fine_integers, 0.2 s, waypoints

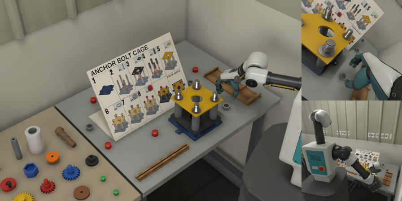R 405 -454 91, 0 -1 -100, 98 -19 0, 48, tips 15 16 124, 24 78 125, 6 78 125, -10 40 66, -21 39 60. Base. Camera -43 847 1237, 40 -64 -66, -85 -52 -2
40513,-45402,9066,24191,19979,-95,4760,1503,1550,12421,2369,7833,12510,613,7787,12495,-1006,4014,6640,-2141,3901,5953,0,0,0

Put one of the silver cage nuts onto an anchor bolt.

40534,-46119,6023,23210,21181,-65,4776,1511,1539,12420,2366,7837,12508,611,7803,12499,-1017,4007,6577,-2072,3924,5962,-52,53,-1
